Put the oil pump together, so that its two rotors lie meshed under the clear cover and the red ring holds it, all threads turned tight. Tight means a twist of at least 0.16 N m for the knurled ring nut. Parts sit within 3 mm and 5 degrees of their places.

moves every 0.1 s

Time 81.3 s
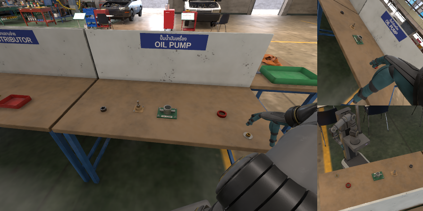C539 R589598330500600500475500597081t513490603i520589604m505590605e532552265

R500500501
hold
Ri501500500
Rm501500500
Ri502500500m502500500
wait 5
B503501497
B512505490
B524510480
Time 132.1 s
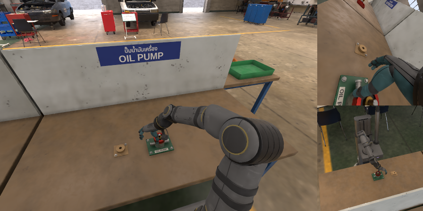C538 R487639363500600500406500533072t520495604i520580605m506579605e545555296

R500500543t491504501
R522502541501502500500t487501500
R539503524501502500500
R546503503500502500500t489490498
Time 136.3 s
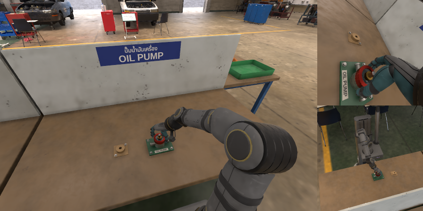C538 R503640366500600500415500553061t513502604i520576605m506576605e547553291

Rt500506500i500494500m500495500
Rt500506500i500494500m500495500
R500500501500501500500t500501500i500499500m500495500
R500500501500508500500t500510500i499495500
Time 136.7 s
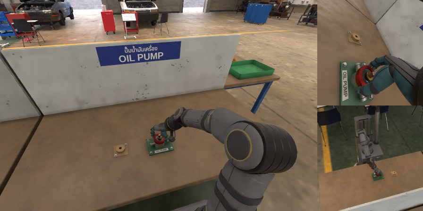C538 R502641366500600500416500554055t513505604i520572605m506573605e547553291

R501500500500516500500t501521498i499490500m500492499
R501500500500523500500t502530495i499485499m499488498
R501500501500526500500m499487498
R500500501500527500500t503529495i498484498m499485497
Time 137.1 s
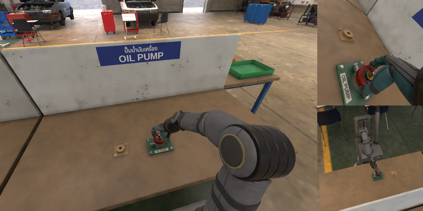C538 R502641366500600500430500572052t511507604i521571605m506572605e543551288

R500500501500527500500
R501500501500527500500
R501500501500527500500
R501500500500527500500
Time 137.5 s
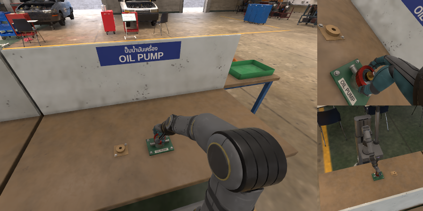C538 R502641366501600499454501589052t511507604i521571605m506572605e536549283

R501500500500527500500t505529494
R501500500500528501500
R501500500500527501500
R501499500501523501500
